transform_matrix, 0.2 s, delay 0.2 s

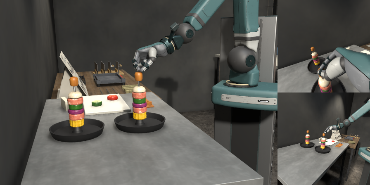R 451 -271 1051, 78 6 -62, 9 -100 1, 0, tips 16 36 123, 18 49 120, 7 44 66. Base. Camera 1381 233 1200, -86 -47 -21, -47 88 -3
matrix: 0.621 0.086 0.779 0.451 0.058 -0.996 0.064 -0.271 0.782 0.006 -0.623 1.051; gripper: 0.000; thumb: 0.016 0.036 0.123; index: 0.018 0.049 0.120; middle: 0.007 0.044 0.066
base: 0.000 0.000 0.000

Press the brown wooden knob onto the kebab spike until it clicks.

matrix: 0.621 0.086 0.779 0.452 0.058 -0.996 0.064 -0.271 0.781 0.005 -0.624 1.050; thumb: 0.016 0.038 0.122; index: 0.016 0.056 0.123; middle: 0.007 0.043 0.069
